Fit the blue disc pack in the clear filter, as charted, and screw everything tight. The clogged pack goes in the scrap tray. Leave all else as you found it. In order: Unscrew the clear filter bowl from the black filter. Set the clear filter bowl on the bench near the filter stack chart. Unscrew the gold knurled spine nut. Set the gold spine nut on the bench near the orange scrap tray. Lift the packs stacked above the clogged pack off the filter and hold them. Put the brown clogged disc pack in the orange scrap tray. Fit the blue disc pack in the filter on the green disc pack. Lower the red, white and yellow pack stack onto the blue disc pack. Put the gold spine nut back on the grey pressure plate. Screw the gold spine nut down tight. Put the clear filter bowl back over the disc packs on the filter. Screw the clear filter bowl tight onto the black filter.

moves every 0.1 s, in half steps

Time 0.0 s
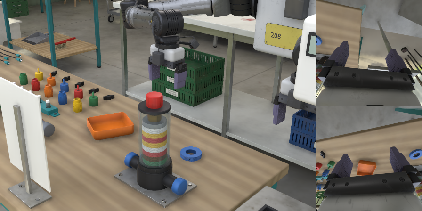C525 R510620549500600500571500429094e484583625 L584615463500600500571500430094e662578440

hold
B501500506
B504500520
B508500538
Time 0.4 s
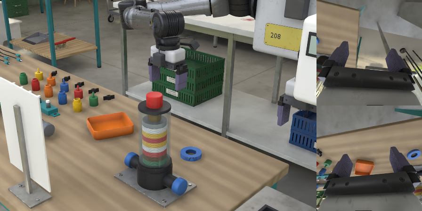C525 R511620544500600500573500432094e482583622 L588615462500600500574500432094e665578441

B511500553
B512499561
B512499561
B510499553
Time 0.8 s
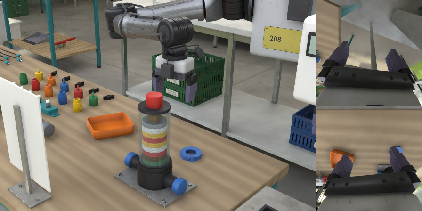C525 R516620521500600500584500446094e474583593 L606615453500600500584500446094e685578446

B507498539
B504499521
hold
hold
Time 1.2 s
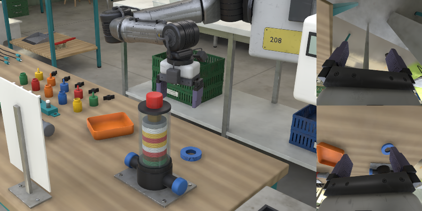C525 R518620514500600500587500451094e472583580 L612615451500600500587500451094e694578450

hold
hold
hold
R499496496500502500466 L498500500500504500480
R494480485500510500500 L490504503504518497500
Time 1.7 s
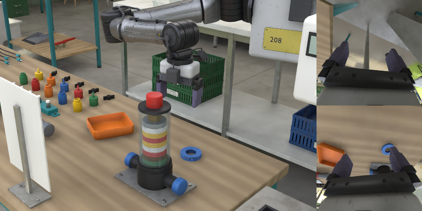C525 R518620514500600500587500450094e472583581 L612615452500600500587500450094e693578450

R488458467500520500500 L480508505505536495500
R481434448500530500500 L471510506507558493500
R477416434500538500500e509456444 L465512507509572491500
R477410430500542500500e509436446 L461512507509578489500
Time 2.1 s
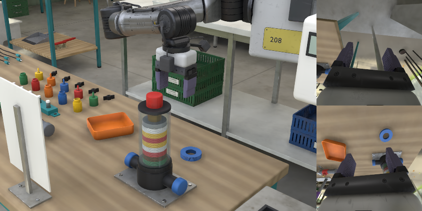C525 R514607504500600500574500433072e473577572 L606617453506600504561500421074e685579448

R474410429500542500500 L461512507506580487500
R474412425500544502500e519422445 L461512507504580485500e432472489
R473422421500548502500e525412446 L461514507504578483500e432454491
R468436409498556500500e533426441 L458510503500578482500e427454496
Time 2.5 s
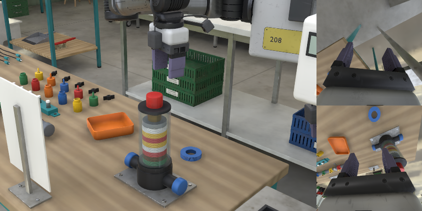C525 R509588488500600501548501412060e477561560 L598620455519598501506500400074e670575446

R465460400498562500500 L454510504498580482500e421458498
R464490396498564500500 L454510504495578480500
R469512399498560500500 L454510504491578481500
R476522423500546502500 L452512504487578481500e431476509
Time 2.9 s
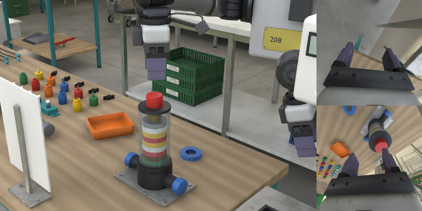C525 R501584466501600500504500400060e487555544 L588622455529594483449500414074e654569446

R483520450500530502500 L448510503486578484500e429466513
R491514475498516502500 L444508501482576484500
L442508504478576487500
L438506504474576489500
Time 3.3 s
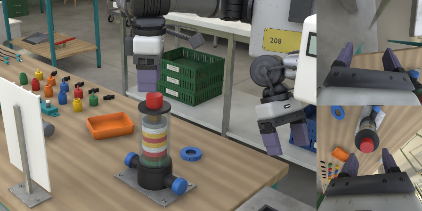C525 R499586459500600500489500401060e491556539 L576624456522587455410500455074e640563449

L434508505473576491500
L430506505469574496500
L426504506466572500500
R500502500 L422502506464572505500e471494512
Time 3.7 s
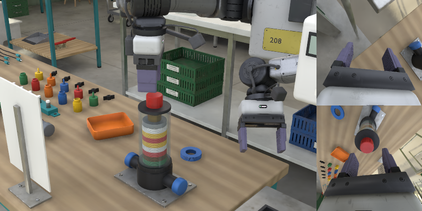C525 R499586459500600500489500401060e491556539 L561625457493573432400500510074e630560453

L418500509463572511500e473500512
L415500511462570517500
L411498514461568523500
L407496516461564529500
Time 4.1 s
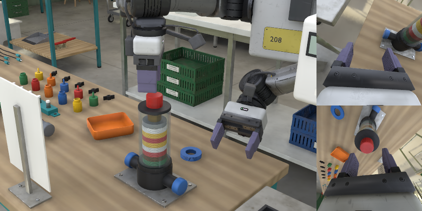C525 R499587459500600500489500401060e490556539 L543625459449548429419500558074e625561455

L406494518464562535500
L406494520469562540500
L412494520473560544500
L432494517483548537500e493548505
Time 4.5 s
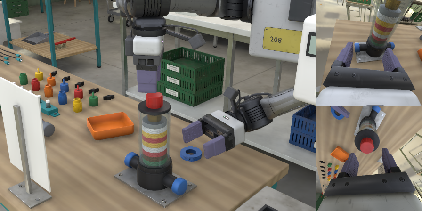C525 R499587459500600500489500401060e490556539 L522624464413513453453500588074e622570456

L453498512489534526500
L476498505496518515500
L494500501
R500500500
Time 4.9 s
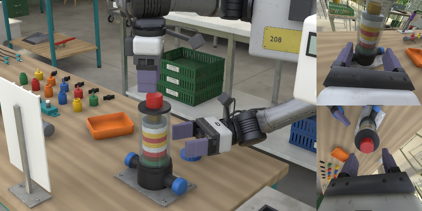C525 R499587459500600500489500401060e490556539 L516623465405500467467500595074e621575457

hold
R500504502500500500492 L500500498500500500500
R510522503
R519542506500500498500 L500500500
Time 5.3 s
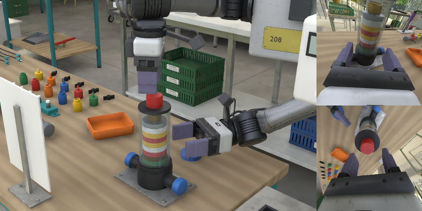C525 R500588459500600500489500401060e490557539 L516623465405500467467500595074e621575457

R517550504
R506544501
R500526500
R498510500
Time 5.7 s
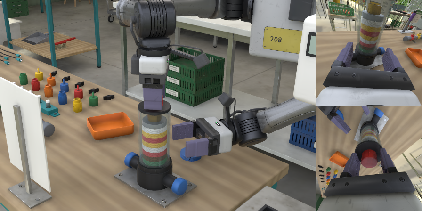C525 R502597460500600500489500401052e489562540 L516623465406500467467500594074e621575457

hold
R500500500500500500460
R500500500500500500460
R500500500500500500460
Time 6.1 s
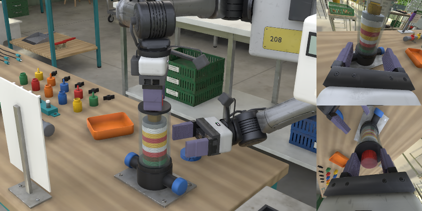C525 R502597460500600500489500401049e489562540 L516623465406500467467500594074e621575457

hold
R500500500500500500460
R500500500500500500464
hold
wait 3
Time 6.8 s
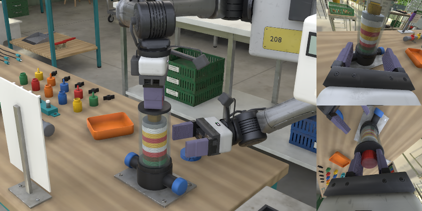C525 R502597460500600500489500401035e489562540 L516623465406500467467500594074e621575457

R500498500500466500500
R500498500500432500500
R500498500500406500500e500496502
R500498500500392500500
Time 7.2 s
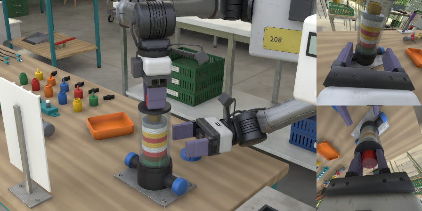C525 R502597460500600500531500405035e489562540 L516623465406500467467500594074e621575457

R500498500500386500500
R500498500500384500500e500498500
R500498500500384500500
R500498500500386500500
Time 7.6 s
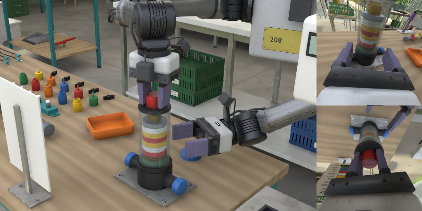C525 R502597460500600500592500461035e489562540 L516623465406500467467500594074e621575457

R500498500500386500500
R500498500500384500500e500494500
R500498500500386500500
R500498500500386500500
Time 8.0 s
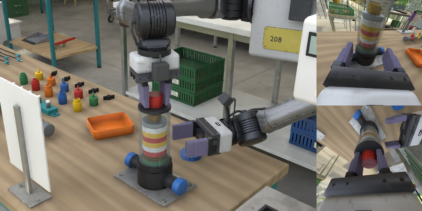C525 R502597460500600500590500543035e489562540 L516623465406500467467500594074e621575457

R500498500500386500500
R500498500500386500500e500496502
R500498500500386500500
R500498500500384500500
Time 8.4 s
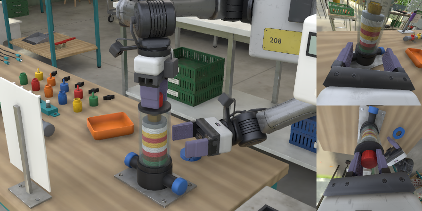C525 R502597460500600500528500596035e489562540 L516624465406500467467500594074e621575456

R500498500500384500500
R500498500500386500500e500498498
R500498500500386500500
R500498500500388500500
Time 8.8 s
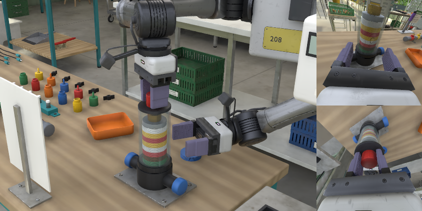C525 R502597460500600500446500584035e489562540 L516623465405500467467500595074e621575457

R500498500500400500500
R500498500500418500500e500494500
R500498500502450500500
hold
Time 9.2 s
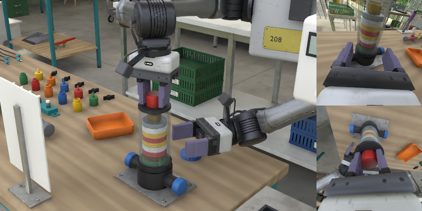C525 R502597460500600500408500540035e489562540 L516623465405500467467500595074e621575457

hold
hold
R500500500500500500510
R500500500500500500509
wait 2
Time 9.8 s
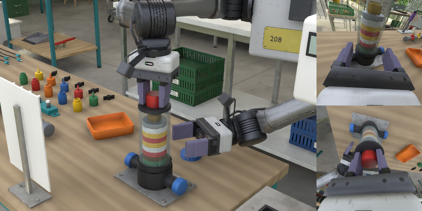C525 R502597460500600500408500538038e489562540 L516623465406500467467500594074e621575457

hold
hold
R500500500502518500500
R500500500500548500500
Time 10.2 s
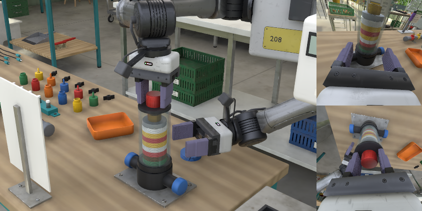C525 R502597460500600500412500547044e489562540 L516623465406500467467500594074e621575457

R500500500500576500500
R500500502500596500500
R500500500500608500500e500492502
R500500500500610500500
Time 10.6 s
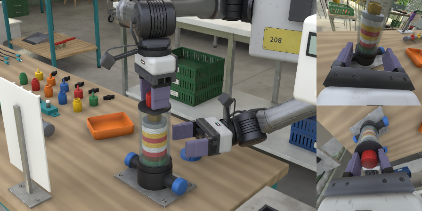C525 R502597460500600500465500594044e489562540 L516624465406500467467500594074e621575457

R500498500500610500500
R500500500500610500500
R500502500500610500500
R500500500500610500500e500494500
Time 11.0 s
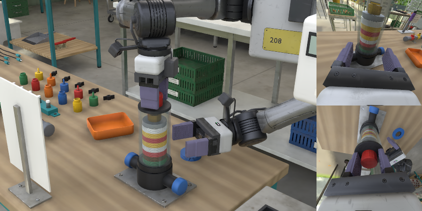C525 R502597460500600500544500590044e489563540 L516623465406500467467500594074e621575456

R500500500500610500500
R500498500500610500500
R500500500500610500500
R500500500500610500500e500498500
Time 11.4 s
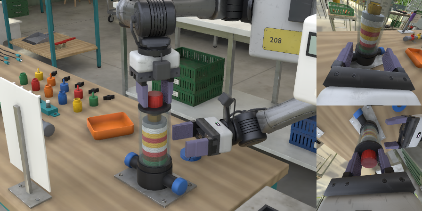C525 R502597460500600500596500529044e489562540 L516623465406500467467500594074e621575457

R500502500500610500500
R500500500500610500500
R500500500500610500500e500500500
R500500500500612500500
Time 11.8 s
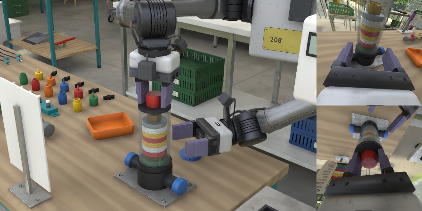C525 R502597460500600500586500450044e489562540 L516623465406500467467500594074e621575457

R500500500500610500500e500494500
R500500500500610500500
R500498500500610500500
R500502500500610500500
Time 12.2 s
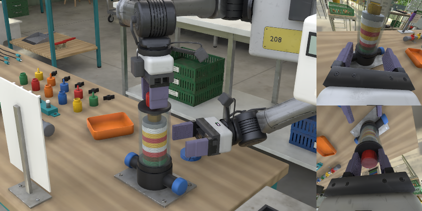C525 R502597460500600500522500402044e489562540 L516623465406500467467500594074e621575457

R500500500500610500500e500494502
R500500500500610500500
R498498500500604500500
R500498500500590500500
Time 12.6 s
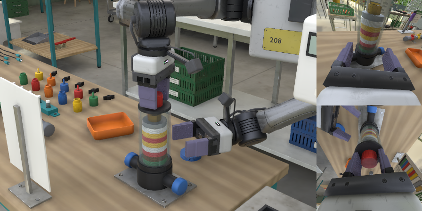C525 R502597460500600500447500415044e489561540 L516623465406500467467500594074e621575457

R500500500500564500460
R500502500500530500460
R500500500500508500460
hold
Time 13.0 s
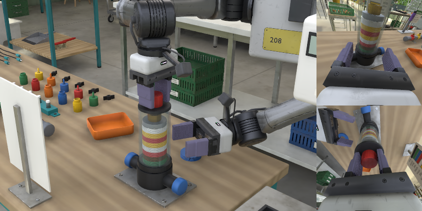C525 R502597460500600500430501428035e489562540 L516623465406500467467500594074e621575457

R500500500500500500462
hold
R500500500500482500500
R500500500500452500500e500494500
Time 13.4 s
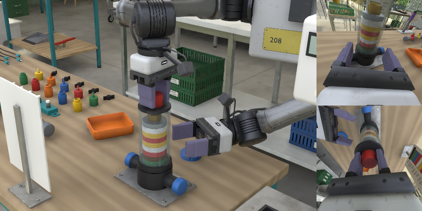C525 R502597460500600500438501422035e489562540 L516623465406500467467500594074e621575457

R500500500500422500500
R500500500500402500500
R500500500500394500500
R500500500500390500500e500498500
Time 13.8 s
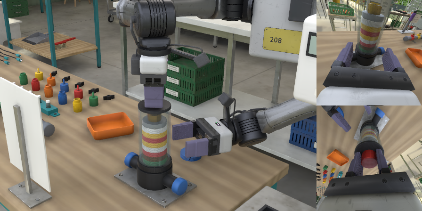C525 R502597460500600500505500400035e489562540 L516623465406500467467500594074e621575457

R500500500500390500500
R500500500500390498500
R500500500500390498500
R500500500500390498500e500496500
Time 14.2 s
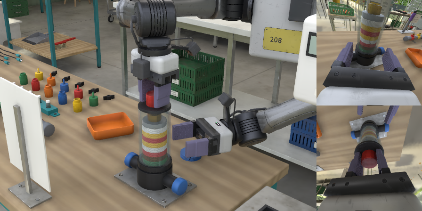C525 R502597460500600500576500435035e489562540 L516623465406500467467500594074e621575457

R500500500500390498500
R500500500500390498500
R500500500500390498500
R500500500502388498500e500500502
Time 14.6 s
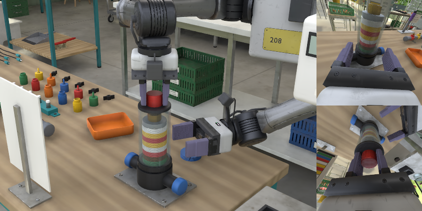C525 R502597460500600500599500512035e489562540 L516623465406500467467500594074e621575457

R500500500502388500500
R500500500502390500500
R500500500502390500500
R500500500502390500500e502496498
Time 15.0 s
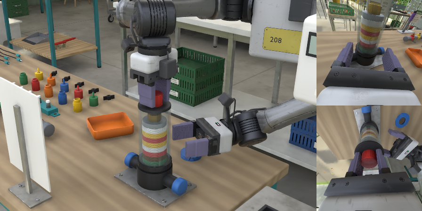C525 R502596460500600499559500581035e489563540 L516623465406500467467500594074e621575457

R500500500502390500500
R500500500502390500500
R500500500502390500500
R500500500502390500500e502494500
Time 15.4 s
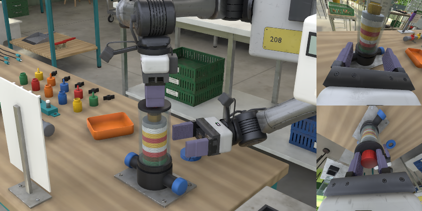C525 R502596460500600500482501598035e489563540 L516623465406500467467500594074e621575457

R500500500502388500500
R500500500502388500500
R500500500500398500500
R500500500500410500500
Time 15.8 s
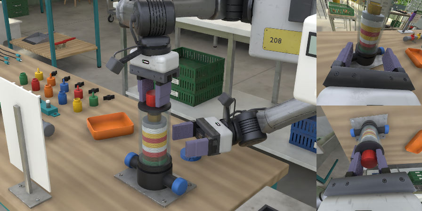C525 R502596460501600500418501557035e489562540 L516623465406500467467500594074e621575457

R500500500500436500500
R500500500500470500500e500492500
hold
hold
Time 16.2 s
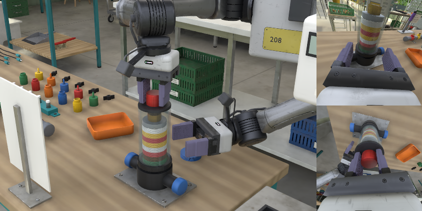C525 R502596460501600500408501539035e489562540 L516623465406500467467500594074e621575457

hold
R500500500500500502510
R500500500500500502509
hold
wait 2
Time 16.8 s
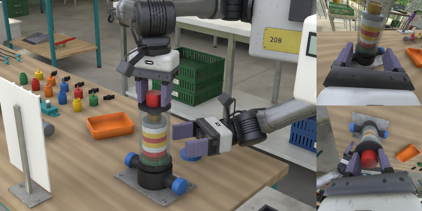C525 R502596460500600500408500538044e489562540 L516623465406500467467500594074e621575457

hold
R500500500500518500500
R500500500500548500500
R500500500500576500500
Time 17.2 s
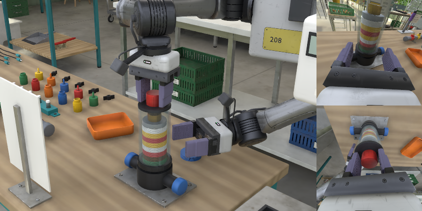C525 R502596460500600500419500559044e489562540 L516623465406500467467500594074e621575457

R500500500500596500500
R500500500500608500500e500496500
R500500500500610500500
R500500500500610500500
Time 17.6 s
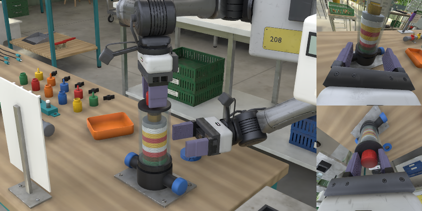C525 R502596460500600500485500599044e489562540 L516623465406500467467500594074e621575457

R500502500500610500500
R500500500500610500500e500496500
R500498500500610500500
R500498500500610500500
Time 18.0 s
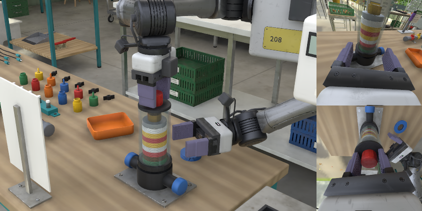C525 R502596460500600500562500579044e489562540 L516623465406500467467500594074e621575457

R500502500500610500500e500498500
R500500500500610500500
R500498500500610500500
R500500500500612500500
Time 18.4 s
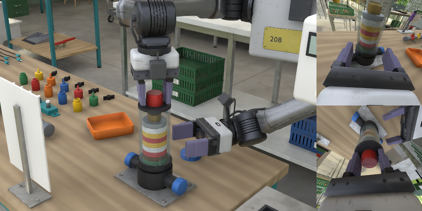C525 R502596460500600500600500509044e489562540 L516623465406500467467500594074e621575457

R500502500500610500500e500498500
R500500500500610500500
R500498500500610500500
R500500500500610500500e500496500
